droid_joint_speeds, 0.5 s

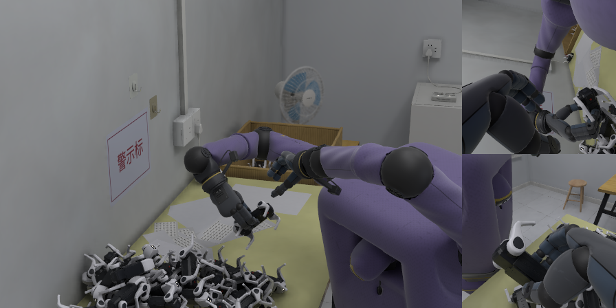R joints 106 82 -86 111 137 -92 -20, 350 -333 961, -64 9 -76, 35 92 -18, 24, tips 17 18 105, 26 58 106, 7 58 106. L joints 145 -1 -98 108 -121 14 -146, 339 -232 1093, 45 -53 -72, 45 83 -32, 50, tips 17 -7 106, 26 -73 106, 7 -73 106. Torso joints 213. Camera 1238 1221 1778, -44 -83 -34, -88 48 -1

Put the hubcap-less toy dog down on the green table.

[0.03, 0.77, -0.17, 0.45, -0.25, 0.10, -1.06, 0.89, 0.000, 0.000, 0.000, 0.000, 0.000, 0.000, 0.000, 0.000, 0.000, -0.01, 0.00, 0.00, 0.00, 0.00, 0.00, 0.00, 0.39, 0.000, 0.000, 0.000, 0.000, 0.000, 0.000, 0.000, 0.000, 0.000, 0.001]
